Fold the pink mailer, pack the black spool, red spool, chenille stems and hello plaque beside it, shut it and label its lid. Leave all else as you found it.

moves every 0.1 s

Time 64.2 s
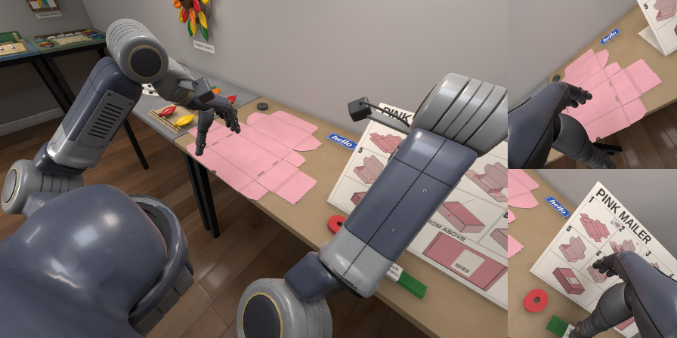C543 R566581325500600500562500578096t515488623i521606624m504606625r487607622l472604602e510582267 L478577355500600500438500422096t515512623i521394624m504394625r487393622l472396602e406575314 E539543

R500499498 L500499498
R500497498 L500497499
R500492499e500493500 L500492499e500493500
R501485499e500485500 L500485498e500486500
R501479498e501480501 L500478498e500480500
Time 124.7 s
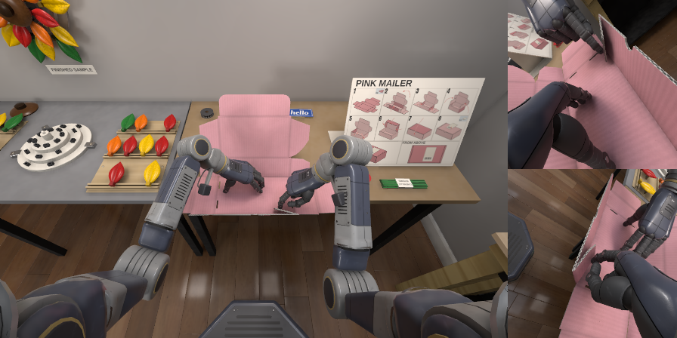C552 R536647333519598498403519513000t533578594i529610621m505540564r491538559l478538554e550631270 L490656348501600508400502495096t515512623i521394624m504393625r487394622l472396602e440627277 E500552

R531497514502504510500i500499501 Lt500501500
R536500507503507512500
R534503497503510512500i499500500
R530505496503511512500
R529505507504509511500
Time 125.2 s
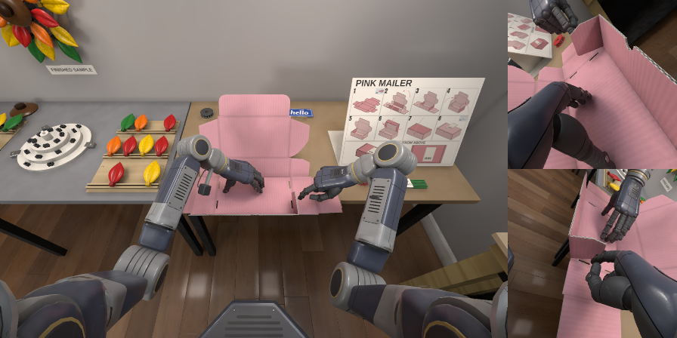C552 R552648336497600501404497527000t533578594i529609622m505540564r491538559l478538554e554631270 L489656348501600508400502495096t515512623i521394624m504394625r487394622l472396602e440627277 E500552

R529505521504507510500
R529505534503505509500 Lt501501500m500502500
R526505539503503508500
R522504540503502507500
R515506538503502505500
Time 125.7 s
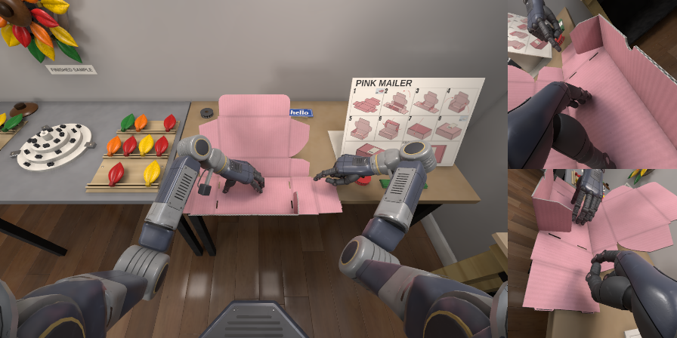C552 R566651354479598507409478535000t533578594i528610621m505540564r491538559l478538554e562624284 L489656348501600508400502495096t515513623i521394624m504394624r487394622l472396602e440627277 E500552

R505508533502501502500 Lm500502501
R497510529 Lm500502502
R492510528
R489509526
R487507521
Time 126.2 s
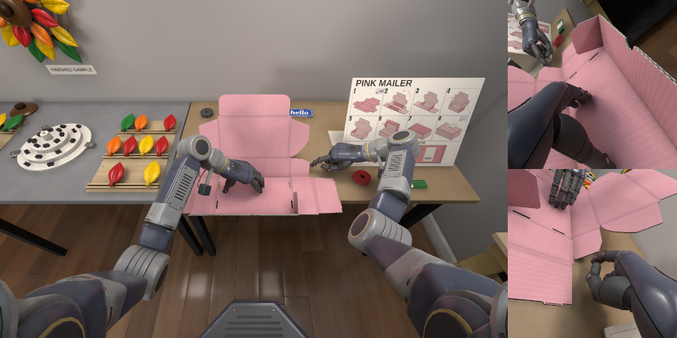C552 R564656371477597508410476535000t533578594i528610621m505540564r491538559l478538554e566615295 L490656348501600508400502495096t515513623i521394624m504394625r487394622l472396602e440627277 E500552

R487504510501501501500 Lt500499500
R489498493501502502500
R492494479502503503500
R494491472503505504500
R492490470502506505500i501500500
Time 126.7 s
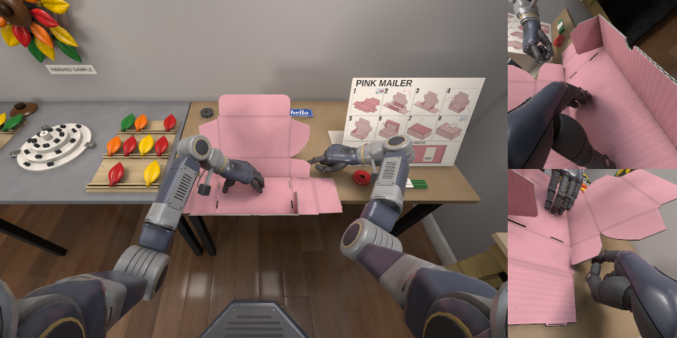C552 R559655367474596512413471539000t533578594i528610621m505540564r491538559l478538554e561621288 L489656348501600508400502495096t515513623i521394624m504393625r487394622l472396602e440627277 E500552

R488491471501506504500
R484491474500508501500 Lt500499500
R480492477499510499500i501501500
R477493479498511497500
R474495483496512495500 Lt500499500
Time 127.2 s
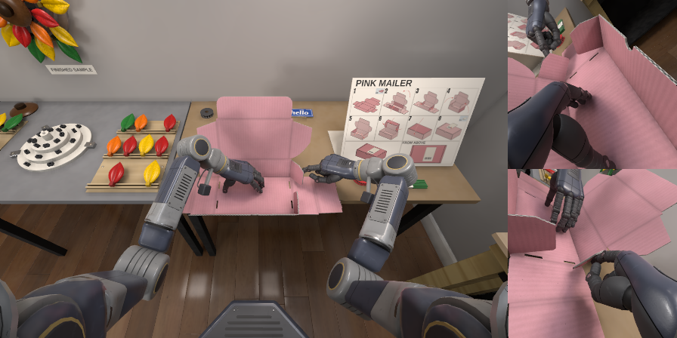C552 R551650354476596517421471554000t533578594i528609622m505540564r491538559l478538554e552631270 L489656348502600508400502495096t515512623i521394624m504394625r487394622l472396602e440627277 E500552

R473496487495512494500 Lt500498500
R475496490494513494500i502501499 Lt500498501
R476497493493513493500 Lt500497501
R476498497493513493500i502502499 Lt500496501m501503501
R477500501493514494500
